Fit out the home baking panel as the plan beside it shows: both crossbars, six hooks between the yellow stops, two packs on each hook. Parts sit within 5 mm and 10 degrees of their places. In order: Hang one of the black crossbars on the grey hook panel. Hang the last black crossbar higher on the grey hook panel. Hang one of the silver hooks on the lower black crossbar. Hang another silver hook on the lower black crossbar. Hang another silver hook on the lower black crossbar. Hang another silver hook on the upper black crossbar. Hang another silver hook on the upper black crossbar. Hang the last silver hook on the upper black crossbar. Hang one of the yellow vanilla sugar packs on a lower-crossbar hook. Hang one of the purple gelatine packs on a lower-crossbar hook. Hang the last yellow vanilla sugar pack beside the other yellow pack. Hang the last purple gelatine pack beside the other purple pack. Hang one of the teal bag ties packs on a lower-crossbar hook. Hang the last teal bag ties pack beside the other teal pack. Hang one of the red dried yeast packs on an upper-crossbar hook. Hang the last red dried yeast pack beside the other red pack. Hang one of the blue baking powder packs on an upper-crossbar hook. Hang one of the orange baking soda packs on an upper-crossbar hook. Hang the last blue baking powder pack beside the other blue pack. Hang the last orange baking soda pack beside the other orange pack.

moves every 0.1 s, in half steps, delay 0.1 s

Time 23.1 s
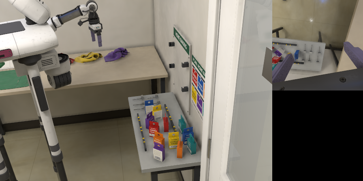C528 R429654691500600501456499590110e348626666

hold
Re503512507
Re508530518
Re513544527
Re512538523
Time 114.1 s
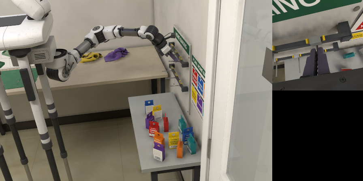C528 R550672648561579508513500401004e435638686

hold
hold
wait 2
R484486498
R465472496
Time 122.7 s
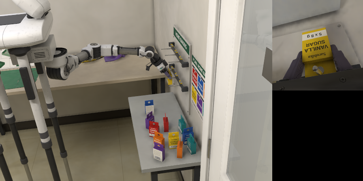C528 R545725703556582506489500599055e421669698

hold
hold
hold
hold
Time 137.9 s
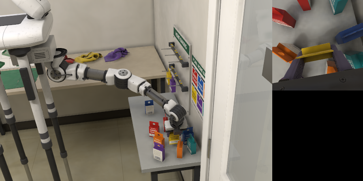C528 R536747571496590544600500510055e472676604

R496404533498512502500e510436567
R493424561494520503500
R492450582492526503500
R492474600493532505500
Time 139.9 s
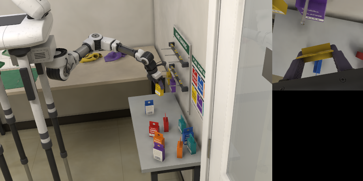C528 R525724668532593516549498413055e427652695

R488494606505538491500e431510532
R488494604505536491500
R492494600505534491500
R503496580503528494500
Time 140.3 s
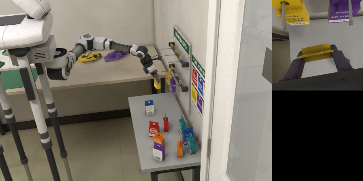C528 R522722690540591509525499403055e412655702

R517498558503520496500
R530498535504510498500
R536500516502504500500e529504490
R525500503e525496491
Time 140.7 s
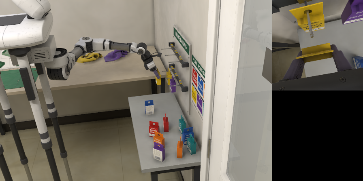C528 R526722701544590506512501401055e409659703

R510500501
hold
hold
R510500499
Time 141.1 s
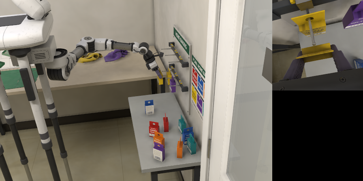C528 R528722701543590506512501401055e412659702

R522502501
R530502502
R530502502
R528504501
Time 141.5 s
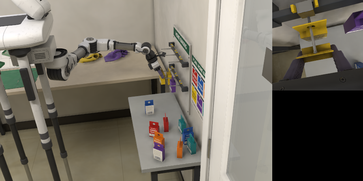C528 R533722701543590506512501401055e416660701

R522508501
R512506503
hold
hold
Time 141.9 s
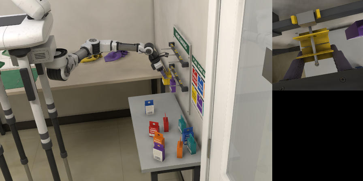C528 R537723702543590506512501401055e420662699

hold
R500500500500502500519
hold
hold
hold
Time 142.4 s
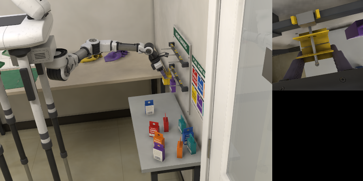C528 R537723702543590505511501401055e420662699

hold
hold
hold
hold
R479498496
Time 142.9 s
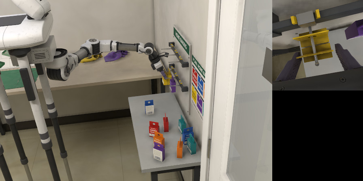C528 R537723702543590505511501401074e420662699

R457494491498498500500e460482517
R445492476496496502500
R446494454493494507500
R455502425487492512500
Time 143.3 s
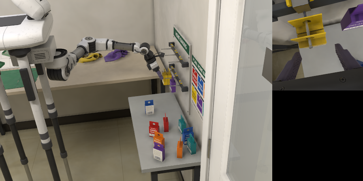C528 R528722698542590505513499401074e414659701

R464504404484488516500e506486497
R469506391482486518500e521484491
R469504389482484518500
R469508389482484518500
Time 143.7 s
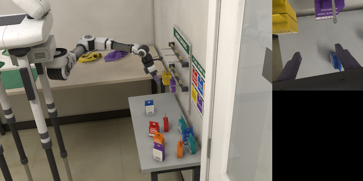C528 R521723678533595498523490403074e414656701

R471504389484486518500e533498486
R471506389484486520500e534492484
R471504389484484520500e538494481
R473508388484484520500e542502479
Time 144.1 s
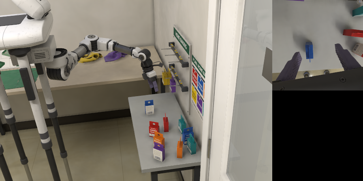C528 R515724655521597489535482408074e420655699

R477508390484484520500e546508476
R481512388486484520500e555514469
R487512387486484522500e560516463
R491516386486484522500e562516458
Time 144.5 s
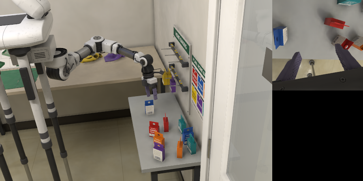C528 R511726631509598481548479415074e429656694

R495516390486484522500e561518454
R499516389488484522500
R503522389488484522500
R507522388488484522500e561532438
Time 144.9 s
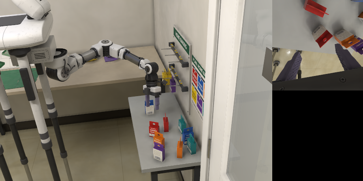C528 R510729611498596473560480422074e442660685

R511524390491486523500e560530430
R513524392491486523500e558532425
R513526392491486523500e555534419
R515524391491484523500e550534415
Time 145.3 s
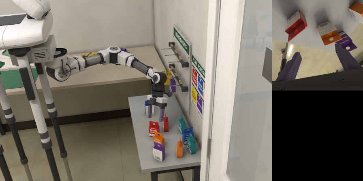C528 R513735585484592464572486432074e456667671

R515524391492484521500e544538412
R514522396492486521500e538536411
R513522404494488521500e530532412
R509518424496490517500e524522427
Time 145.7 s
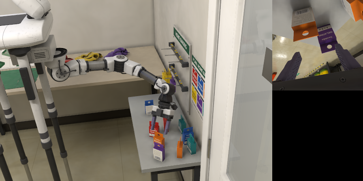C528 R516740563473586457580495440074e465674653

R508512447497492510500
R505504473498496504500
hold
R500500500
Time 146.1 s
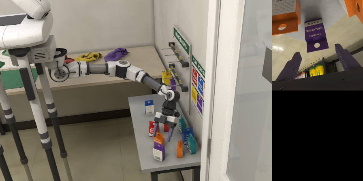C528 R518742554469583454583500444074e469678641

hold
R500504500
R498516496
R493530493498500502500
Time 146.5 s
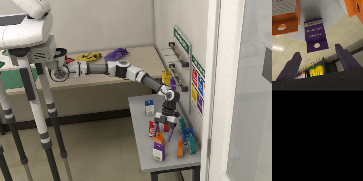C528 R518742554469583454583500444074e469678641

R490542487
R490548485
R488552485e498522486
R488550487
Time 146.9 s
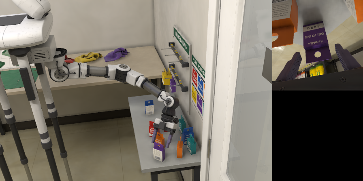C528 R516751551468583453583500444074e469683639

R490540487
R493530491
R497516494
hold
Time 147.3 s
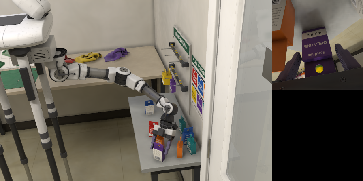C528 R514759549468583453583500444074e468687636

hold
R500498502500500500479
hold
hold
hold
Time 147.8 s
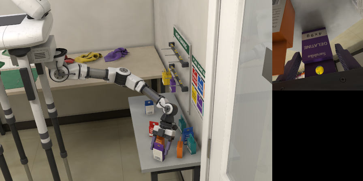C528 R514759549468583453583500444074e468688636

hold
hold
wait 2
R500480500
R500454500
